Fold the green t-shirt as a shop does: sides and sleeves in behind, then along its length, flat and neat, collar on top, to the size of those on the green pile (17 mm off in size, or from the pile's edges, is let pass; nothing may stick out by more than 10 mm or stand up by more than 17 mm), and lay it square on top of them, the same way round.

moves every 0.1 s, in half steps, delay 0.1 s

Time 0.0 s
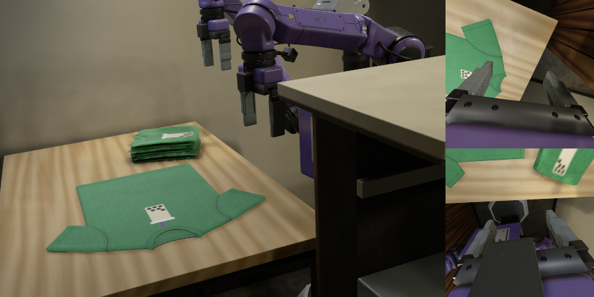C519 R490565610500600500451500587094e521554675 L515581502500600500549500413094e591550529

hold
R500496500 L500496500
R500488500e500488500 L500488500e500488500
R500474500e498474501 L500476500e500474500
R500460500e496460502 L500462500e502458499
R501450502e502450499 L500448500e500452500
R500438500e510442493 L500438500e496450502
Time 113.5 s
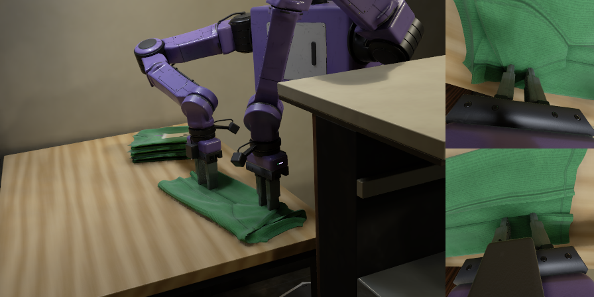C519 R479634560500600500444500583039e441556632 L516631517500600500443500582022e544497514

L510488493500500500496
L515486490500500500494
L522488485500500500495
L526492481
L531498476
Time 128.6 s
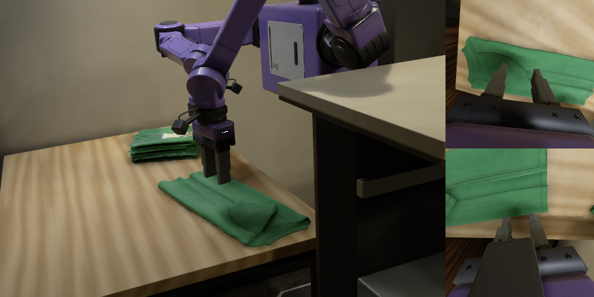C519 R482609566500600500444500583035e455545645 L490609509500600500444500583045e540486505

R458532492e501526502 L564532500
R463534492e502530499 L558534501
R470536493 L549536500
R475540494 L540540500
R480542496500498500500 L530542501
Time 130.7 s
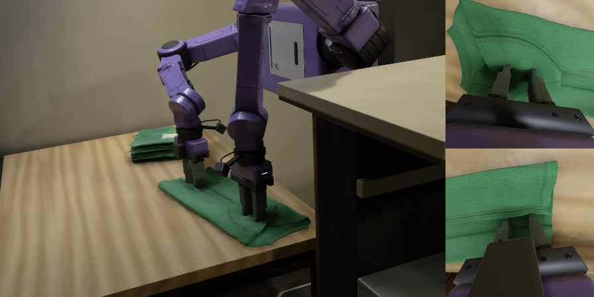C519 R470634563500600500443500582035e457560644 L507633509500600500443500582034e524496509

Le516506463
Le519508457
Le526512447
Le533518435
Le541526424
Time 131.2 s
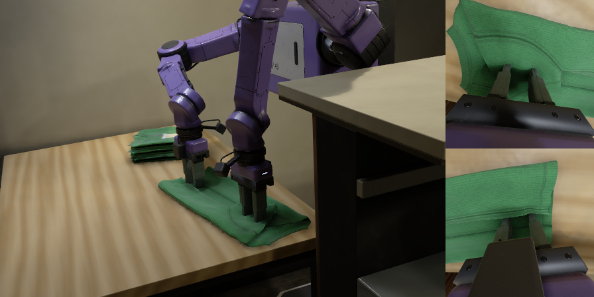C519 R470634563500600500443500582035e457560644 L507633509500600500443500582034e529497500

Le548536416
Le555546413
Le560554413
L500502500e563564416
Le566572421
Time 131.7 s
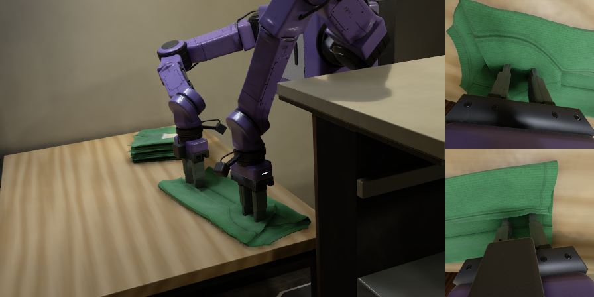C519 R470634563500600500443500582035e457560644 L507633509500600500443500582034e539505482

R495504498500498500500 L498502501500498500500e547558446
R486504498500494500500 L497502504500494500500e516528479
R476504496500490500500e503510501 L495502507500490500500
R467504496500488500500e503510496 L490502512500488500500
R462504494500486500497e502508499 L489502514500486500500
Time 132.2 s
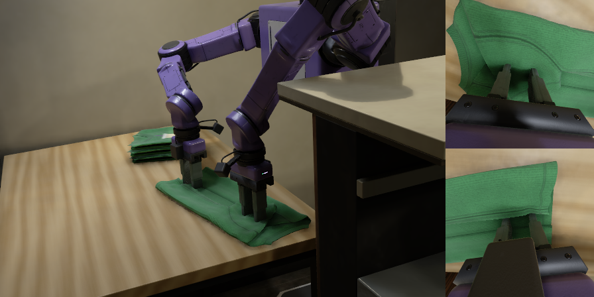C519 R468634563500600500440500580035e457561644 L507633509500600500440500580034e547514472

R458504492500484500509e501504497 L488502517500484500500
R455504491500484500500e502506495 L488502517500482500500
R453504490501482502500e503508492 L487502520500482500500
R451504491501480502500 L485502520500480500500
R448504490501478502500 L485502523500480500500
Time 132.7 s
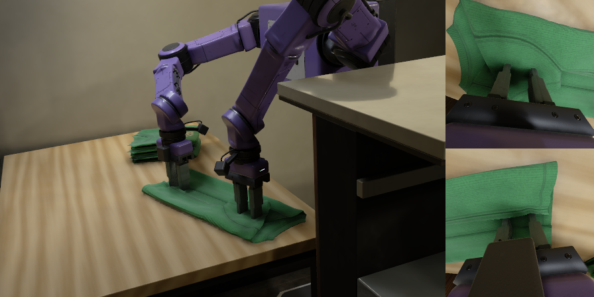C519 R459634561500600500430500572034e457562643 L505633513500600499430500572034e543514475

R447504488500478500500 L484502526503478501500
R446504486500478500500 L484502526503476501500
R448504485498476501500 L483502528500476500500
R448504485499476503500e505510482 L482502531500474500500
R448504485499474503500e506512479 L484502535500474500500
